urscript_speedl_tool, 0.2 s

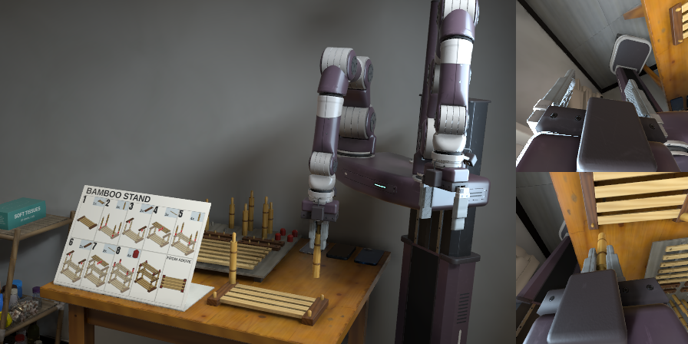R 188 521 1670, 0 100 1, -96 0 27, 19. L 433 363 1394, 0 100 -1, -45 1 89, 94. Base. Camera 695, 1 19 98, 100 -5 0

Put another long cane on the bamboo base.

speedl(in_tool([0.092, -0.078, 0.004, 0.00, 0.00, -0.52]), a=5) # right
rq_move(255) # right
speedl(in_tool([0.000, 0.000, 0.000, 0.00, 0.00, 0.00]), a=5) # left
rq_move(0) # left
set_base([0.000, 0.000, 0.00])
